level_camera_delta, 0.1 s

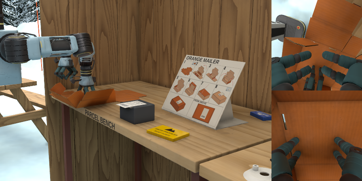R -267 413 1737, 0 100 0, -56 0 83, 81, tips 19 -49 131, 19 48 131, -19 50 131, -19 -49 131. L -397 327 1855, 0 100 -6, 58 5 81, 20, tips 19 18 109, 19 -18 109, -19 -19 109, -19 18 109. Base. Camera 1289, 0 20 98, 100 0 0

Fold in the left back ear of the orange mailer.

R500511499500500500505t500499500i500504500m500500500r500501500 L526500527491447502491t500496498i500507496m500506496r500493496 B500500500
